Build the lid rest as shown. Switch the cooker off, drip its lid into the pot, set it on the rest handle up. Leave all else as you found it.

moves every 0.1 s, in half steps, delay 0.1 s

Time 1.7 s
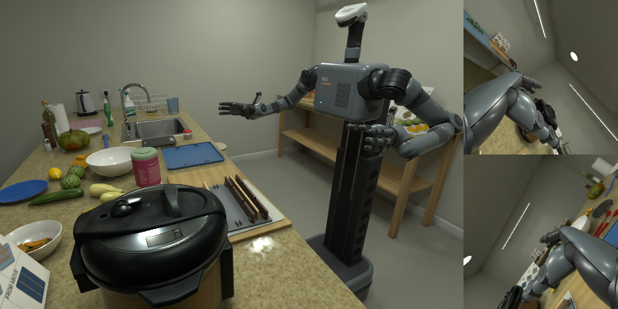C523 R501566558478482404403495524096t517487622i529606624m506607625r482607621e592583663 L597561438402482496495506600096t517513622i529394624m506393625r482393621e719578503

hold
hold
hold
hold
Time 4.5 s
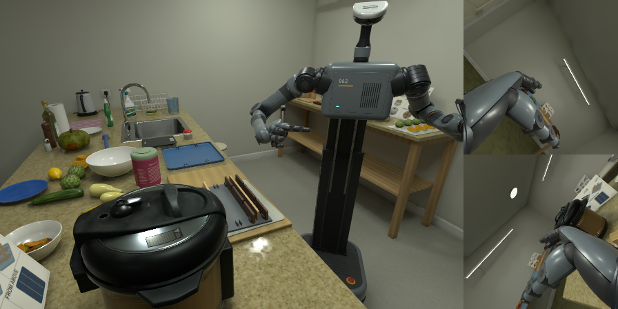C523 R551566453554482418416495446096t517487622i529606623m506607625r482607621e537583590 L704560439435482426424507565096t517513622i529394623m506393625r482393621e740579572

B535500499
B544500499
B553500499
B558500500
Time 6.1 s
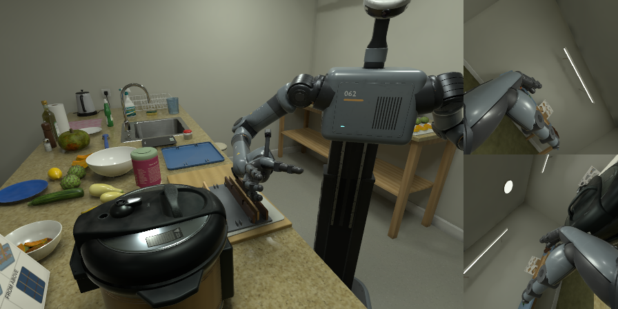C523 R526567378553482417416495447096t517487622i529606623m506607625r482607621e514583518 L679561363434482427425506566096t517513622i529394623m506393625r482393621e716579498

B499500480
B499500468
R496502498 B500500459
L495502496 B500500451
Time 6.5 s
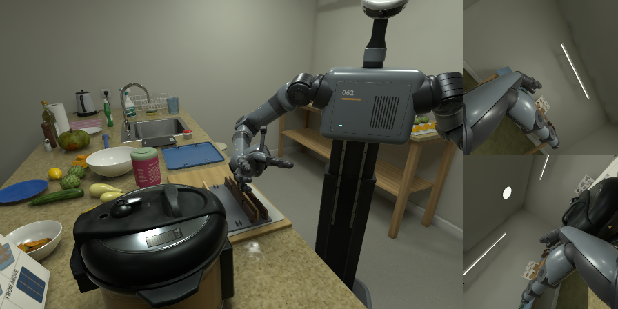C523 R519566387547482414412495453096t517487622i529606623m506607625r482607621e516583524 L671560362430482431429507571096t517513622i529394623m506393625r482393621e717579494

R498500501 L497500499 B500500443
B500500436
B500500430
R499500503 B500500425
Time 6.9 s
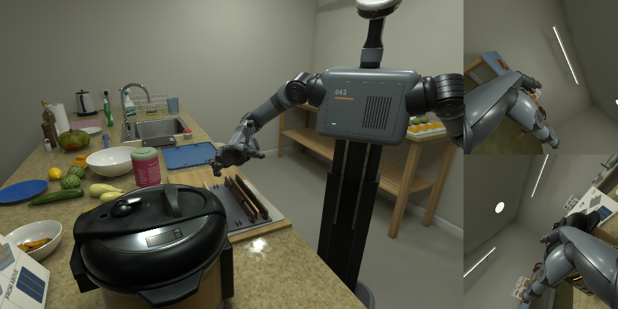C523 R502566407531482407405495469096t517487622i529606623m506607625r482607621e523583541 L647560355419482445443507582096t517513622i529394623m506393625r482393621e716579478

L497500499 B500500422
L497500499 B500500420
B500500420
B500500420
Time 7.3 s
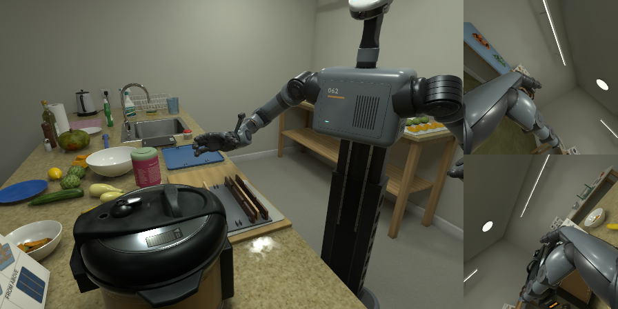C523 R486566438509482402400495492096t517487622i529606623m506607625r482607621e537582564 L614561353408482466464507593096t517513622i529394623m506393625r482393621e710580457

B500500422
B500500426
B500500431
B500500437
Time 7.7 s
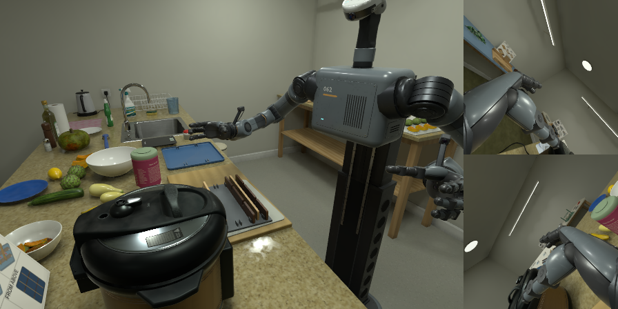C523 R478566474484482403402495518096t517487622i529606623m506607625r482607621e562582585 L580560360402482490489507599096t517513622i529394623m506393625r482393621e698580433

L502500499 B500500444
R499500498 B500500453
R501500497 B500500463
R501500497 L502500499 B500500472
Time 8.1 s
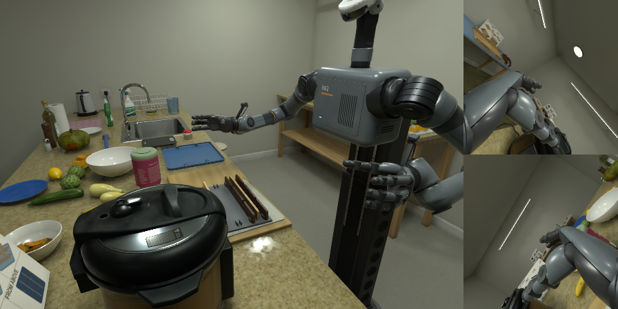C523 R477566494470482406405495531096t517487622i529606623m506607625r482607621e574582591 L563560367402482504502507600096t517513622i529394623m506393625r482393621e690580425

B500500481
L502500499 B500500491
R501500497 L502500499
hold
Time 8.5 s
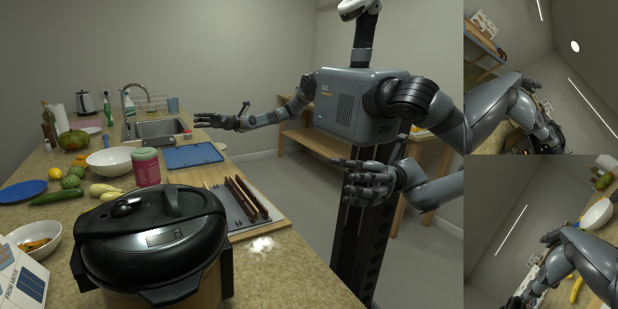C523 R477566501466482408407495536096t517487622i529606623m506607625r482607621e581582594 L557560370402482508507507600096t517513622i529394623m506393625r482393621e686579420

hold
hold
hold
hold
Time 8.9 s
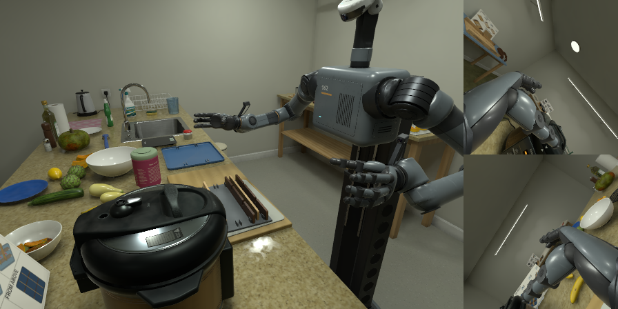C523 R477566501466482408407495535096t517487622i529606623m506607625r482607621e581583594 L558561370402482508507507600096t517513622i529394623m506393625r482393621e687579420

hold
Rr501485501
Rr504457493
Rr505439466
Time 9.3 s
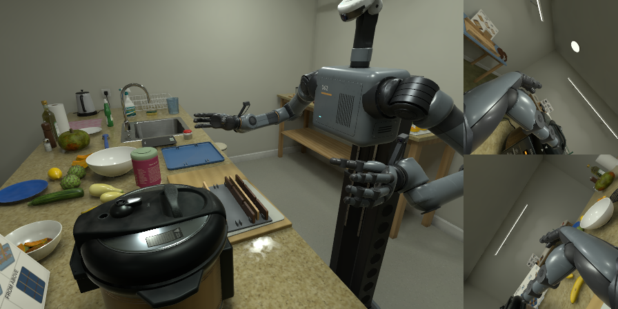C523 R477566501466482408407495535096t517487622i529606623m506607625r484586621e581583594 L558561370402482508507506600096t517513622i529394623m506393625r482393621e687579420

Rr503453449
hold
hold
Rr500499494
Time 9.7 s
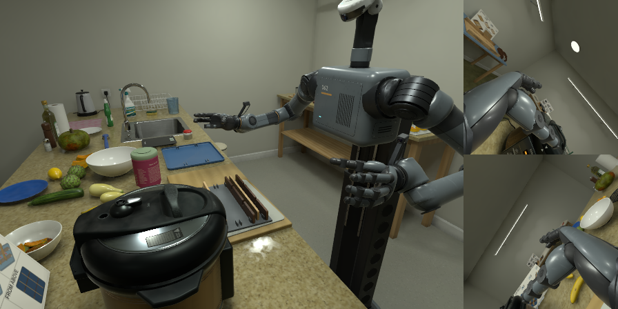C523 R477566501466482408407495535096t517487622i529606623m506607625r487539572e581583594 L558560370402482508507507600096t517513622i529394623m506393625r482393621e687579420

Rr500501496
R500498500497500499500
R501494497492498498500r500501498
R500486493485496495500
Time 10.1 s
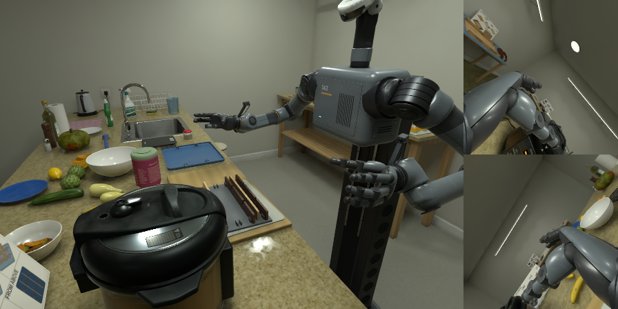C523 R478566500466480408406497535096t517487622i529606623m506607625r487540567e580583594 L558560370402482508507507600096t517513622i529394623m506393625r482393621e687579420

R501476490477496492500
R502470487465494488500
R501464486456490484500e480504493
R500458484450486481500e471500494
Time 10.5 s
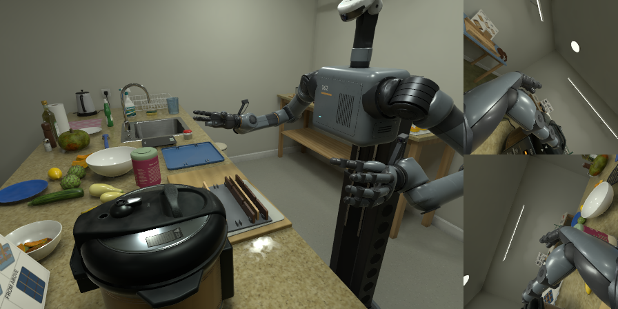C523 R478559498469460414405513529096t517487622i529606623m506607625r487540567e578585591 L558561370402482508507506600096t517513622i529394623m506393625r482393621e687579420

R498454485441484478500e471506487
R499452487435482475500e471510482
R498452485427480470500e467510480
R495454484423476466500e464512477
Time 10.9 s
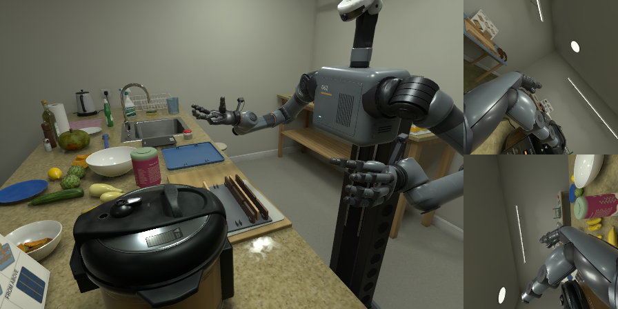C523 R478549496470432433407535507096t517487622i529606623m506607625r487540567e573586589 L557561370402482508507507600096t517513622i529394623m506393625r482393621e687579420

R494458485416472463500e460510475
R490466483411468459500e459510473
R490474478409466455500e455508470
R491482473409464451500e454504469
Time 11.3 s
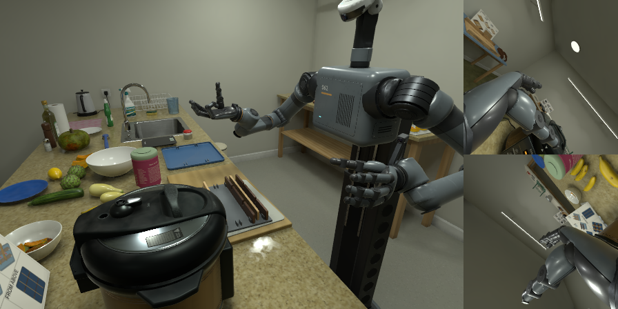C523 R475540494457413477424549457096t517487622i529606623m506607625r487540567e564588584 L558560370402482508507506600096t517513622i529394623m506393625r482393621e687579420

R491492464407462447500e452502465
R493502456406462446500e449498465
R496510445409460442500e448494463
R502518436409460439500e450492462
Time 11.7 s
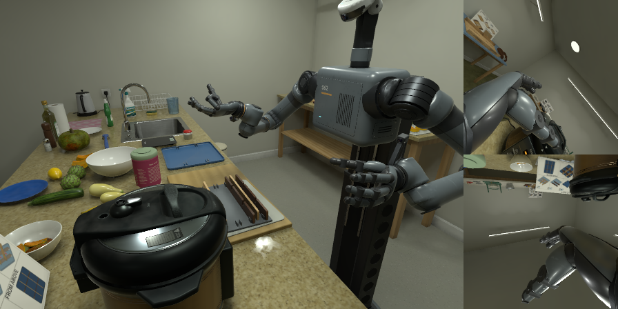C523 R472540485422441519464518408096t517487622i529606623m506607625r487540567e551589574 L558561370402482508507506600096t517513622i529394623m506393625r482393621e687579420

R509524428412462435500e449488460
R518528420418464434500e449484460
R530532416421468432500e451480459
R538536413425472430500e453478458
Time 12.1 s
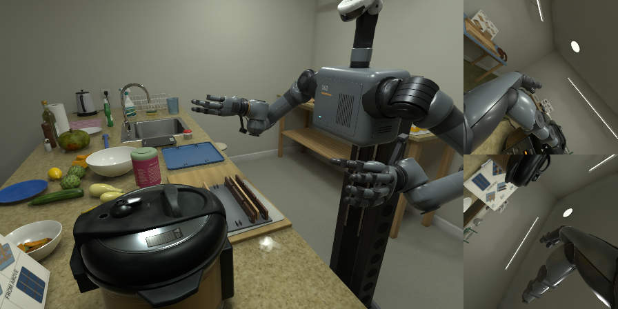C523 R474547470402491517486473405096t517487622i529606623m506607625r487540567e542587568 L558561370402482508507506600096t517513622i529394623m506393625r482393621e687579420

R545538414432476431500e455476459
R554538418439480431500e458474460
R560538424447486432500e459470461
R564538431453490435500e462468462
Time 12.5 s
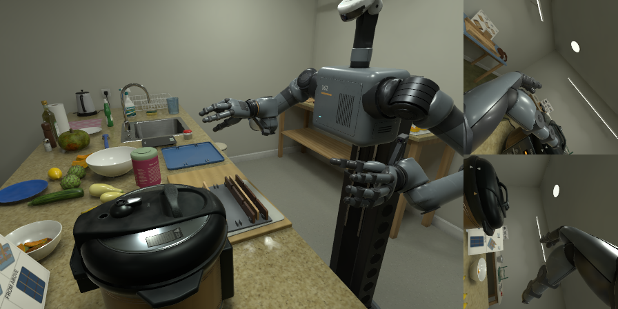C523 R487559448414549489473436428096t517487622i529606623m506607625r487540567e530580556 L558561370402482508507506600096t517513622i529394623m506393625r482393621e687579420

R564538440459496438500e466468464
R563538450466500441500e468468465
R559536459471504445500e472468468
R555536468477506449500e477470472
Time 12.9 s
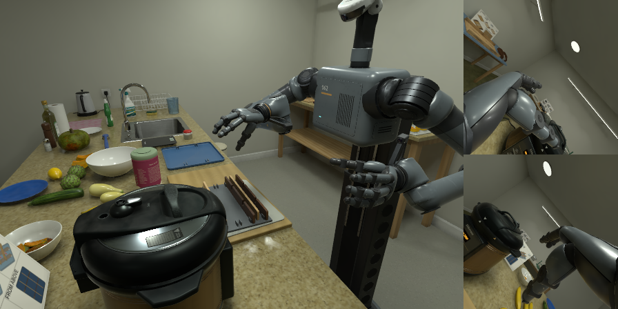C523 R500568437438574473448436444096t517487622i529606623m506607625r487540567e525575550 L558561370402482508507506600096t517513622i529394623m506393625r482393621e687579420

R550534475481510455500e479470471
R545532481485512462500e480470473
R540528486489512465500e483472475
R534526492492512470500e488476479
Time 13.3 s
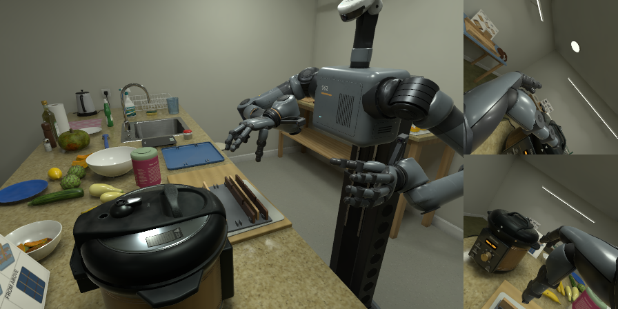C523 R512576431464587465423451458096t517487622i529606623m506607625r487540567e519567543 L558560370402482508507506600096t517513622i529394623m506393625r482393621e687579420

R528522496494512478500e489478481
R522518499496512481500e489482485
R516516500496510486500e493486488
R512512500498506489500e495488491
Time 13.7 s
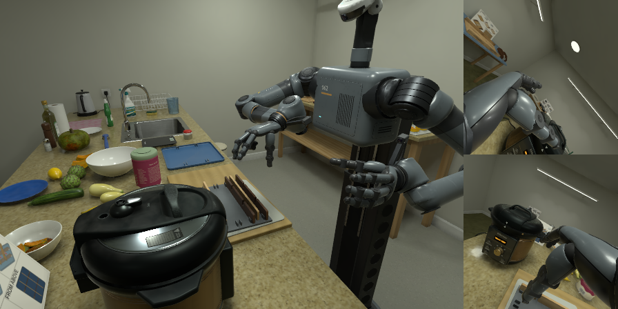C523 R517581431474590464414462467096t517487622i529606623m506607625r487540567e517563539 L558561370402482508507506600096t517513622i529394623m506393625r482393621e687579420

R507506500499504494500e497492495
hold
hold
hold
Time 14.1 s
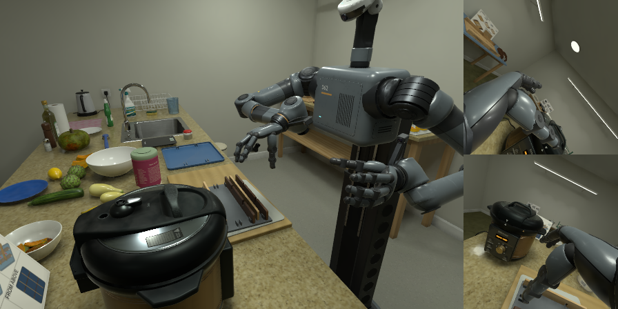C523 R518582431476590464412464469096t517487622i529606623m506607625r487540567e517562539 L558560370402482508507506600096t517513622i529394623m506393625r482393621e687579420

R500522500t500505501i500496501m500495500
R502546499t500510502i499490501m500489500
R502562499t500514502i499488501m500488500e508520507
R500568500t500511501i499488500m500488500e509520508
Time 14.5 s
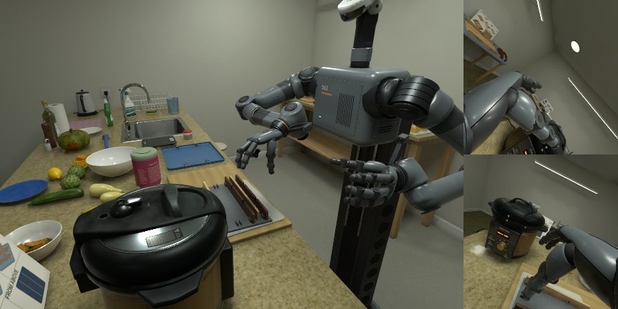C523 R519590430476590464412464469084t517496624i528596625m506597625r487540567e518565539 L558561370402482508507506600096t517513622i529394623m506393625r482393621e687579420

R500570500502498499500t500507500i499489500m500488500e509522508
R502570499i499489500m500488500e511524507
R502570499t500504498i499489500m500488500e512524505
R502570499t500509500i499489500m500488500e514524504
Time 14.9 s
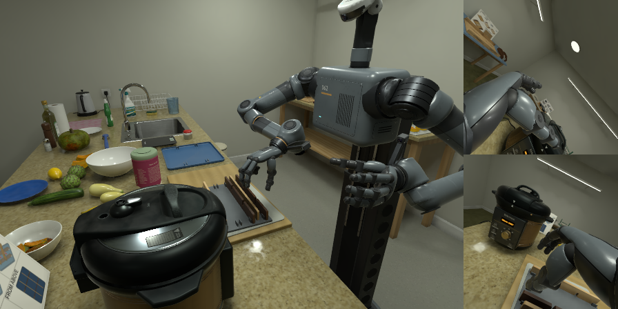C523 R519606430476590465412464468061t517504624i527581625m506582625r487540567e520570540 L558560370402482508507507600096t517513622i529394623m506393625r482393621e687579420

R502564499t500511500i499488500m500488500e511522503
R502552499t500511500i499488500m500488500e508516502
R501530502t500510500i499494500m500495500
R500508500500498500500t500510500i500496500m500495500
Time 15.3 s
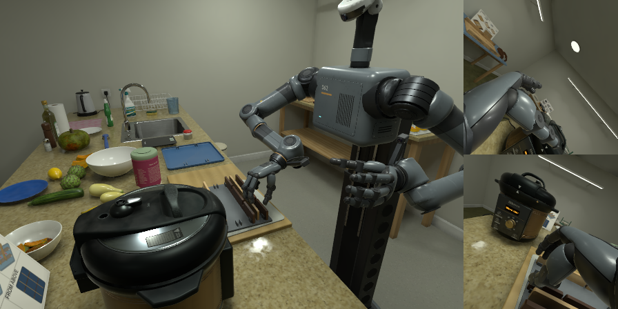C523 R519617430476590464412464468034t517517624i525568625m506568625r487540567e523574540 L558560370402482508507506600096t517513622i529394623m506393625r482393621e687579420

Rt500511500i500498500
Rt500507499i500494499m500494499r500500499
Rt500501500i500499500m500499500r500499500
R500502500t500503499i500499499m500499499r500499500
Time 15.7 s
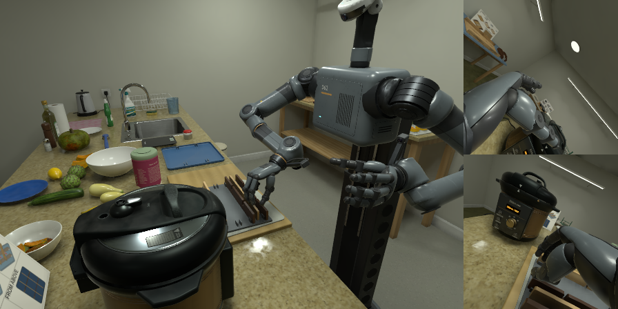C523 R519617430477590464412464467020t517527623i525564624m506564624r487540566e522574541 L558561370402482508507506600096t517513622i529394623m506393625r482393621e687579420

R498516501t500501500i500502500m500502500r500500501
R498532501497502499500r500501500
R499542498
R498544501
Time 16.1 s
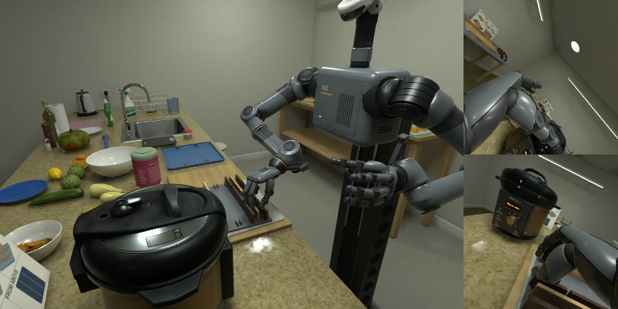C523 R519623430477590464412464468021t517528623i525565624m506565624r487540567e524577541 L558561370402482508507507600096t517513622i529394623m506393625r482393621e687579420

R494534513e503504510
R492524526
R488510535
R485504541
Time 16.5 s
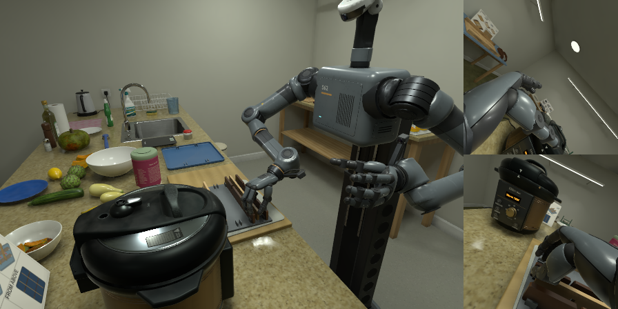C523 R517628433477590463412464468021t517528623i525565624m506565624r487540567e525577543 L558561369402482508507506600096t517513622i529394623m506393625r482393621e687579420

R483500542
R486500543e498480540
R486500540e497478539
R485496534
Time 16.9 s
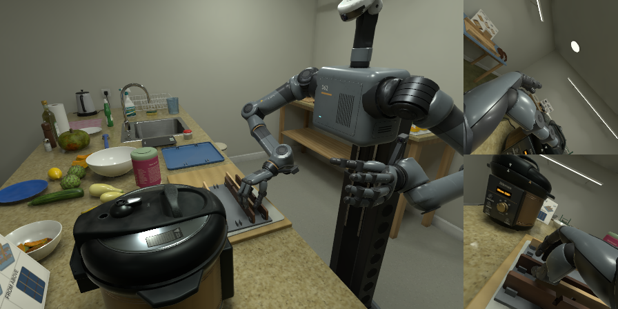C523 R514628443477590463412464469021t517528623i525565624m506565624r487541567e525574552 L558560370402482508507507600096t517513622i529394623m506393625r482393621e687579420

R494480517504500500500
R504464500509500499500
R515468489520502498500
R521480488530504496500e480490449
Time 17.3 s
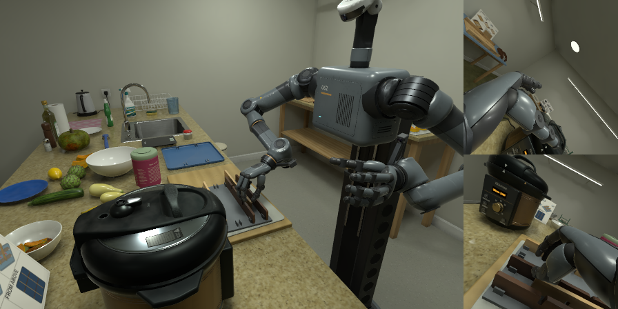C523 R514623445477593470412467466021t517528623i525565624m506565624r487541567e523571554 L558560370402482508507507600096t517513622i529394623m506393625r482393621e687579420

R524488489535504496500e480490438
R525492490537502497500
R525492490537502497500
R525490490535504496500
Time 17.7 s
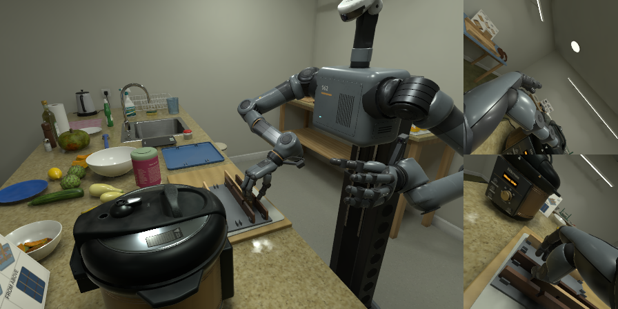C523 R519621444479598493410478462021t517528623i525565624m506565624r487541567e520569544 L558561370402482508507506600096t517513622i529394623m506393625r482393621e687579420

R524492489535504496500
R524494489535504496500
R520492491530502496500
R515494494521502497500e501492458
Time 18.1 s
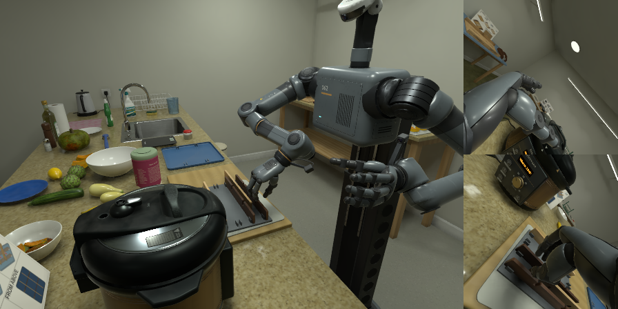C523 R524620443483597519409491460021t517528623i525565624m506565624r487541567e520570530 L558561370402482508507506600096t517513622i529394623m506393625r482393621e687579421

R508496498511502498500e500492477
R503500501504500500500
hold
hold
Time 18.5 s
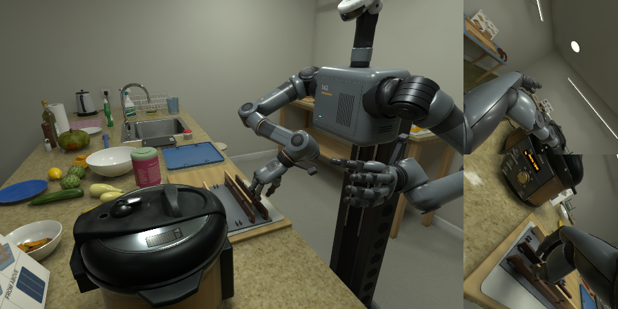C523 R526619443484595527408496460021t517528623i525565624m506565624r487541567e520569524 L558560370402482508507506600096t517513622i529394623m506393625r482393621e687579420

R498520501
R498540501
R498546501
R498540501498498501500
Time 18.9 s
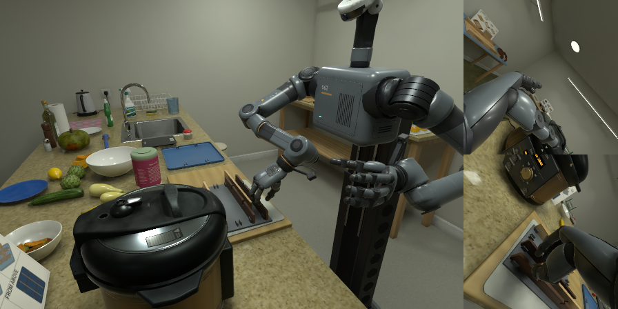C523 R525625443484595527408496460021t517528623i525565624m506565624r487541567e521570524 L558561370402482508507506600096t517513622i529394623m506393625r482393621e687579420

R500534500
R500528500
R500518500
hold
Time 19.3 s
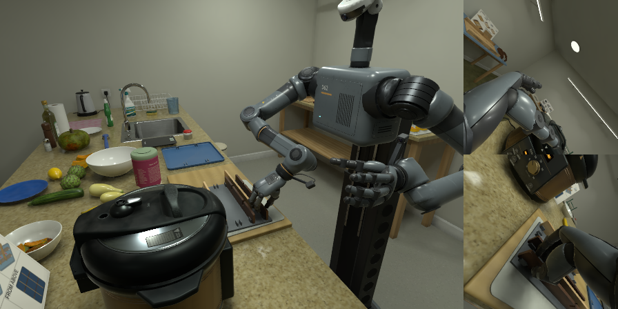C523 R525632443483595526409495460021t517528623i525565624m506565624r487541567e522573524 L558561370402482508507506600096t517513622i529394623m506393625r482393621e687579420

hold
hold
hold
Rt500502500i500498500m500498500
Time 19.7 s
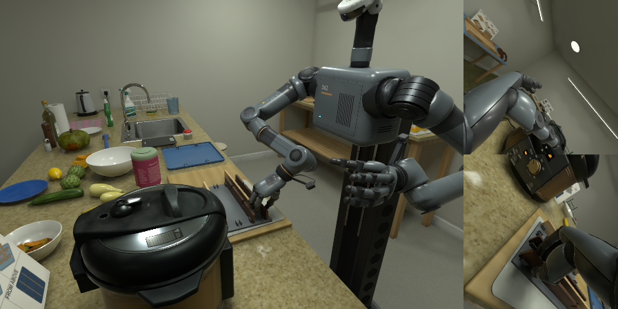C523 R525632443483595526409495459021t517528623i525565624m506565624r487541567e522573524 L558561370402482508507506600096t517513622i529394623m506393625r482393621e687579420

Rt500504500i500496500m500496500
Rt500504500i500496500m500496500
Rt500504500i500496500m500496500
Rt500504500i500495500m500496500
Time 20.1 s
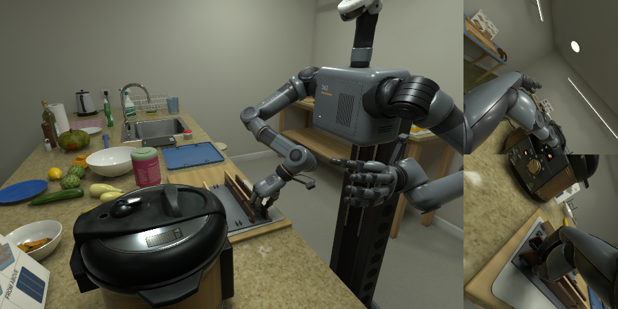C523 R525632443483595526409495459013t517532623i525561625m506561624r487541567e522573524 L558561370402482508507506600096t517513622i529394623m506393625r482393621e687579420

Rt499504500i500495500m500496500
Rt499504500i500495500m500495500
Rt500504500i500495500m500495500
Rt500499500i500500499m500495500
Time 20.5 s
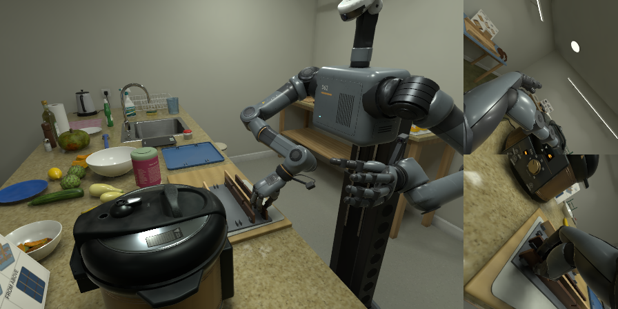C523 R525632443483595526409495459005t517535624i524557625m506556625r487541567e522573524 L558561370402482508507506600096t517513622i529394623m506393625r482393621e687579420

Rt502514495i499493497m500495497r500500499
Rt504529488i499487495m500490494r500500497
Rt505538480i499482492m500485490
Rt505536481r500500497
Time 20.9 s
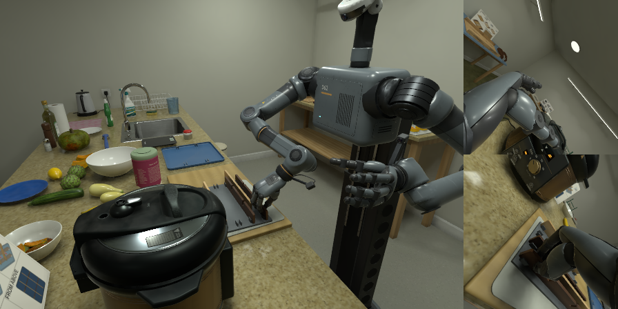C523 R525632443483595526409495459002t517536623i524555625m506555624r487541565e522573524 L558561370402482508507506600096t517513622i529394623m506393625r482393621e687579420

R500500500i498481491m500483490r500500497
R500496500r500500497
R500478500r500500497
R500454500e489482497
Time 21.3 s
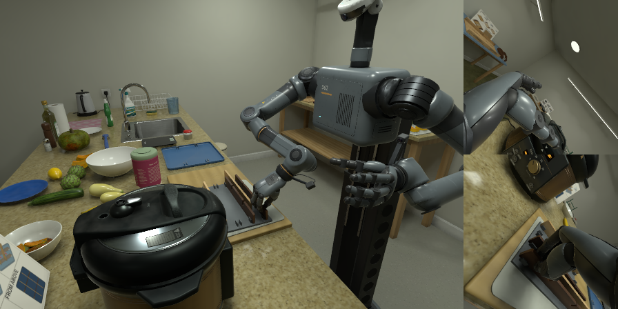C523 R525631443483595526409495460001t516537623i524555624m506555624r487541561e522573525 L558561370402482508507506600096t517513622i529394623m506393625r482393621e687579420

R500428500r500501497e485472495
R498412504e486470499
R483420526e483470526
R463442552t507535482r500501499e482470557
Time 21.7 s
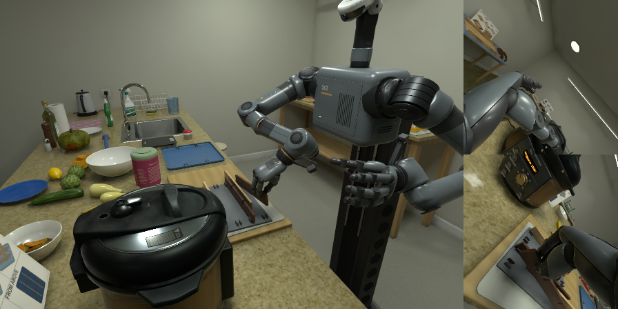C523 R525615444483595526409495459001t515537623i524555625m506555624r487542558e520568525 L558561369402482508507506600096t517513622i529394623m506393625r482393621e687579420

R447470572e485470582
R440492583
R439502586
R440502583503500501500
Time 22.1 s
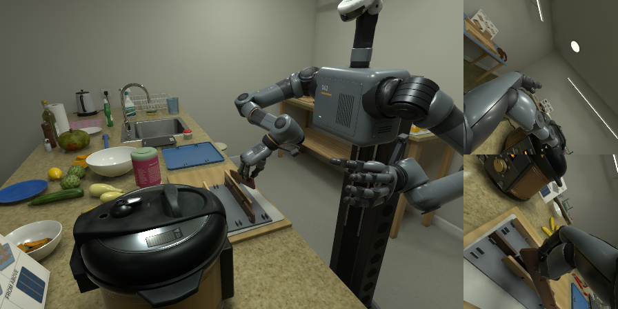C523 R513610460483595526409495459001t516537623i524556625m506555624r486542557e517562542 L557560370402482508507507600096t517513622i529394623m506393625r482393621e687579420

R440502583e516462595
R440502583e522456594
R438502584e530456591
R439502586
